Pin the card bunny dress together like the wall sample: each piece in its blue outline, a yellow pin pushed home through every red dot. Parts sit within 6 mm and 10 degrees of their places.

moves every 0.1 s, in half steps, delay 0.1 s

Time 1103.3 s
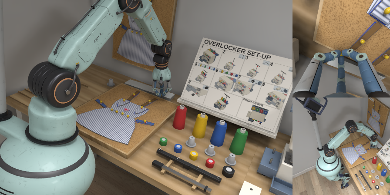C530 R531656540516598510415509551006t500490646i509505647m490506646e479536484

R496496512502470481500
R497496510502470481500
R500496510502470481500
R499498512500470480500
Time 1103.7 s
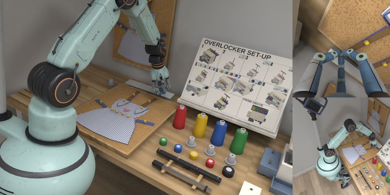C530 R530655542527595516407521531006t500490646i509505647m490506646e475534484

R497498513497470480500
R497496513497470480500
R499496512499470479500
R500496510497472478500
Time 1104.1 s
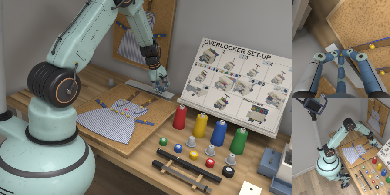C530 R530654545537590522407535509006t500490646i509505647m490506646e473532484

R499498512498476476500
R497502513500478474500
R497504513500480474500
R499506514501482473500
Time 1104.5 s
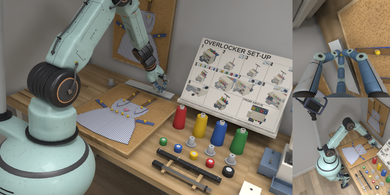C530 R530654548548583528415552493006t500490646i509505647m490506646e471533486

R499508517502484471500
R497510520504484468500
R497512520506486466500
R496512522507486465500
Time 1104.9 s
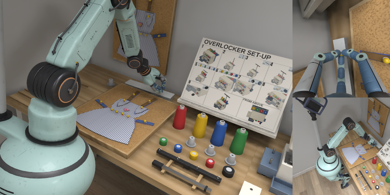C530 R530656552562570536430570485006t500490646i509505647m490506646e470537491

R497514520506488466500
R497514520504490465500
R498516519504490465500
R497516518502490464500
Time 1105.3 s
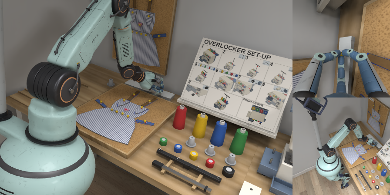C530 R529659557574551544451586483006t500490646i509505647m490506646e469546499

R498514516503492467500
R497510513502494474500i490496495m508494495
R498506509501498483500
hold
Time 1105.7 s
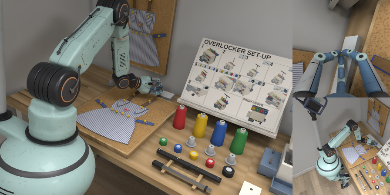C530 R529660560580535548470594482005t500490646i509505646m490506646e469555505

hold
hold
R500504497
R498508499
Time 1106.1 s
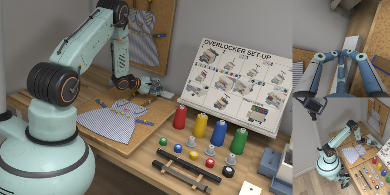C530 R529661560581534548470594483005t500490646i509505646m490505646e469556505

R498508499500498500500
R498506499
hold
hold
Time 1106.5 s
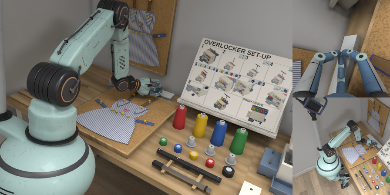C530 R528662559580534548471594482005t500490646i509505646m490505646e469557505

hold
hold
hold
R500502500
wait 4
R500502500
hold
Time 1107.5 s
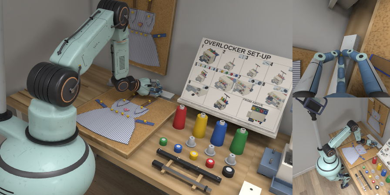C530 R528662559580534548471594482005t500490646i509505646m490505646e469557506

Ri491495495m508496495
hold
hold
hold
